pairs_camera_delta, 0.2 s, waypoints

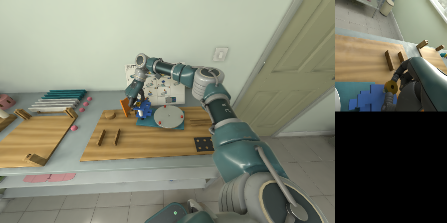R -163 -34 618, -1 70 72, -61 57 -56, 11, tips 18 29 106, 18 64 108, 7 45 63, -10 43 56, -22 42 51. Base. Head -29 46. Camera 559, 0 -69 -72

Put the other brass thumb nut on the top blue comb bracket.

position x=+0 y=+4 z=+4 grip=-11 thumb thumb_x=-1 thumb_y=+4 thumb_z=-2 index index_x=+1 index_y=-8 index_z=-4 middle middle_x=+0 middle_y=-1 middle_z=+0 ring ring_x=+0 ring_y=+0 ring_z=+0 little little_x=+0 little_y=+0 little_z=+0 | head pan=+0.1 tilt=+0.0
